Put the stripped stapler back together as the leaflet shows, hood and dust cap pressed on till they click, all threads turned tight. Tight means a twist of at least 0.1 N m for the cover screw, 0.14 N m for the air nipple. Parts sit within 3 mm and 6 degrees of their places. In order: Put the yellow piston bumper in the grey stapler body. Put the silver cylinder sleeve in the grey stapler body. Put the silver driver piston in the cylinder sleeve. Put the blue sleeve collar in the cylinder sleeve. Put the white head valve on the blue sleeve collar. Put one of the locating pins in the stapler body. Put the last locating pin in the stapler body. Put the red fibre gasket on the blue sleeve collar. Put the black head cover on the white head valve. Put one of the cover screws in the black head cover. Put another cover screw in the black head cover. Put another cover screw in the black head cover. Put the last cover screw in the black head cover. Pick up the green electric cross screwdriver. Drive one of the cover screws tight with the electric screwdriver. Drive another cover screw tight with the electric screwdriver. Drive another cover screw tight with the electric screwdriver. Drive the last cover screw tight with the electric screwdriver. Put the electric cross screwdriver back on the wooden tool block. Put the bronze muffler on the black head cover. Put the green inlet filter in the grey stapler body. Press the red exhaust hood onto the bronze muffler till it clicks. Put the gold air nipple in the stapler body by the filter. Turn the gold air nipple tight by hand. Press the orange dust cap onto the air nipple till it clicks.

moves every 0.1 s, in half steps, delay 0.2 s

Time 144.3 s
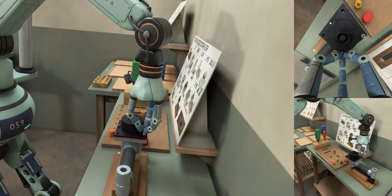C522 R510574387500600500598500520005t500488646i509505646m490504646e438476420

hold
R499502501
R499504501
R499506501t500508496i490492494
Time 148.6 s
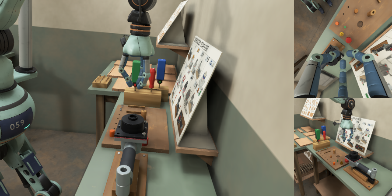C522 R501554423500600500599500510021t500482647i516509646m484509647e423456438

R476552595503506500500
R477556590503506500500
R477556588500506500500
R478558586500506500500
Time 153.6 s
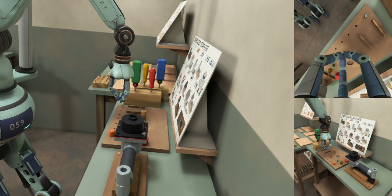C522 R487584464500600501599500515005t500490646i510505646m490505646e426458453

R509458401499478501500
R509460398497478500500t500508496i488494492m512495493
R509462398497480500500
R508464397500480500500
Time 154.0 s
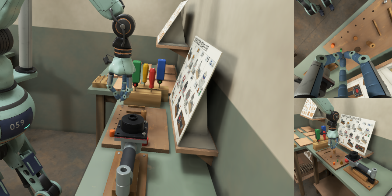C522 R488573442499600501595500532005t500490646i510505646m490505646e421455444

R508466394500478500500
R508472394497478500500
R509478393497478500500
R509488393499478501500
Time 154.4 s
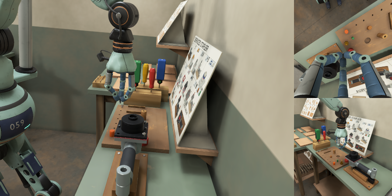C522 R490565419500600501588500547005t500490646i510505646m491506646e419454436

R508502397499478501500
R507528422499482499500
R504550448499484499500
R503552475
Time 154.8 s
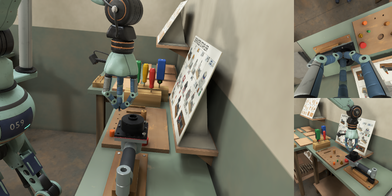C522 R491562395499600501579500561005t500490646i510505646m491506646e422458427

R501542493
R499526501
hold
hold
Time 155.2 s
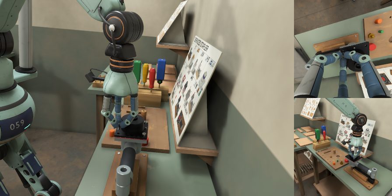C522 R492573388499600500575500567005t500490646i510505646m491506646e427464422

hold
hold
R501502501
R499504501
R499506501
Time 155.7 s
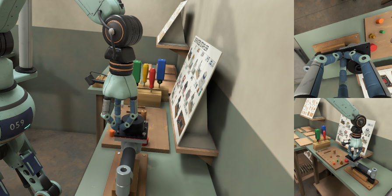C522 R492574388500600500575500567005t500490646i510505646m491506646e427464422

R500506500
hold
R500504500
hold
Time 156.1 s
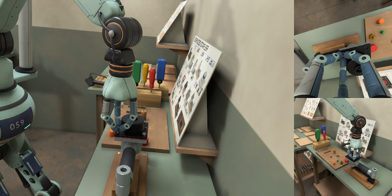C522 R492575388500600500575500566005t500490646i510505646m491506646e427464422

hold
hold
R500504500
R500506500
R500506500
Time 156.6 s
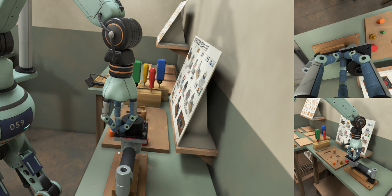C522 R492576388500600500575500566005t500490646i510505646m491506646e427464422

R500506500
Ri488495494m512494493
R500504500
hold
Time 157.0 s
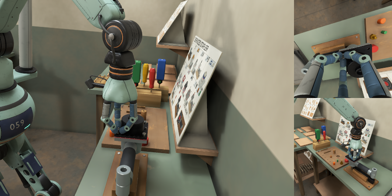C522 R492577388500600500575500566005t500490646i510505646m491506646e428465422

hold
R500500500
R500496500
hold
R499498499
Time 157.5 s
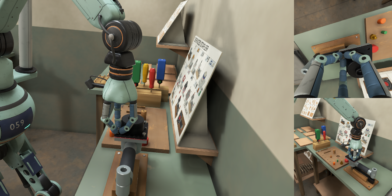C522 R492577388500600500575500566005t500490646i510506646m491506646e428465422

hold
R499500499
R500504500
R500504500
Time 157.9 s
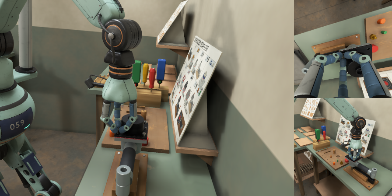C522 R492576388500600500575500566005t500490646i510506646m491506646e428465422

R500504500i488493493m513495493
R500504500
hold
hold
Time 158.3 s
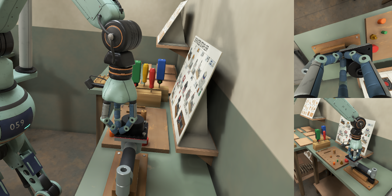C522 R492577388500600500575500566005t500490646i510506646m491506646e428465422

R500500500
R500496500
R503496500
hold
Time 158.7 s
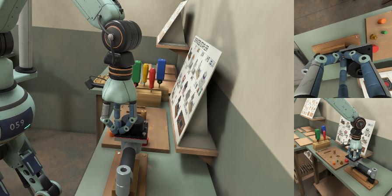C522 R491577388500600500575500566005t500490646i510506646m491506646e428465422

R503500500
hold
R500502500
R500504500i487494493m511493493
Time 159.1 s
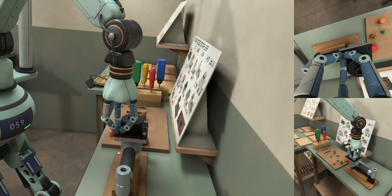C522 R492576388500600500575500566005t500490646i510506646m491506646e428465422

R500504500
R500504500
hold
hold
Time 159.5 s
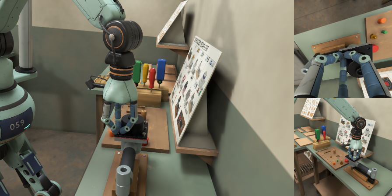C522 R492577388500600500575500566005t500490646i510506646m491506646e428465422

hold
Rt500504498i494497497m506497497
Rt500499500i499500500m501500500
Rt500498500i502501500m498501500
Rt500496500i504502500m497502500
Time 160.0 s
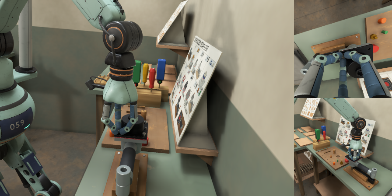C522 R492577388500600500575500566006t500490646i510506646m490506646e428465422

Rt500494500i505503500m495503500
hold
Ri502501500
hold
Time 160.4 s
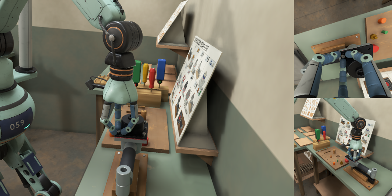C522 R492577388500600500575500566016t500484646i514508646m486508646e428465422

R500498500
hold
R500494500
R500488500
R500470506
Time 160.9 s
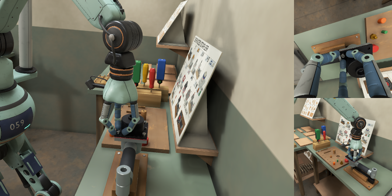C522 R492577388500600500575500566020t500482646i515509646m484509647e428465422

R499448518
R497440542500502500500
R495452569500504500500
R494474590501504501500
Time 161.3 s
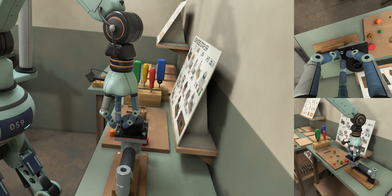C522 R492570390500600500575500567020t500482646i515509646m484509647e425462424

R494492599501504501500
R495506600500504500500
R494514602500504500500
R492520598501504501500
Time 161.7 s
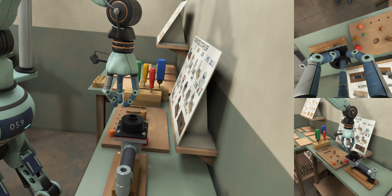C522 R491563408500600500577500564020t500482646i515509646m484509647e420456433

R494524599503504500500
R494530599503504500500
R494532596500504500500
R492534595500504500500
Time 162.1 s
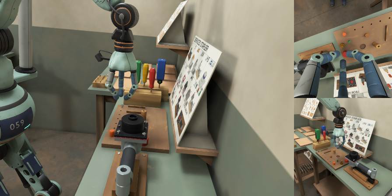C522 R490568431500600500579501562020t500482646i515509646m484509647e419454440

R494534593503504500500
R494536593503504500500
R495540595500504500500
R495540592500504500500
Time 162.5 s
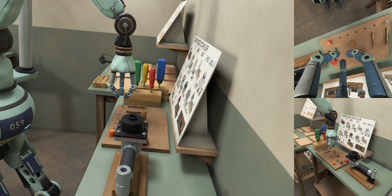C522 R488575452499600500581501559020t500482646i515509646m484509647e422455448

R495542592501504499500
R494544590501504499500
R494546590503504500500
R495548589503504500500
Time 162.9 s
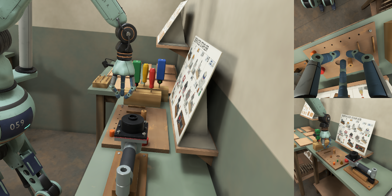C522 R487584473499600499582501557020t500482646i515509646m484509647e428460457

R495550586501504499500
R495546572
R496540549500502500500
R498528527
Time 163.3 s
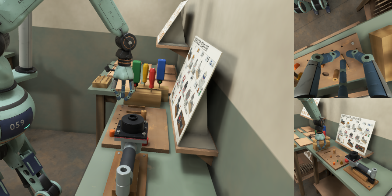C522 R486595493500600500584501554020t500482646i515509646m484509647e434467468

R499512510
hold
hold
hold
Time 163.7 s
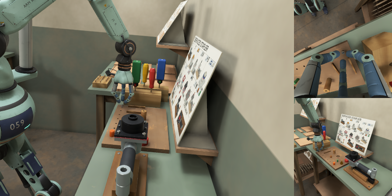C522 R485601500499600499585501553020t500482646i515509646m484509647e437471473

hold
R500506500
R500512500
R500518500
R500520500
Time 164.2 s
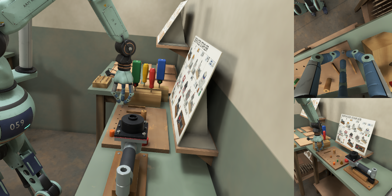C522 R485602500500600500585501553020t500482646i515509646m484509647e437472473

R500516500
R500514500
R500510500
R500506500
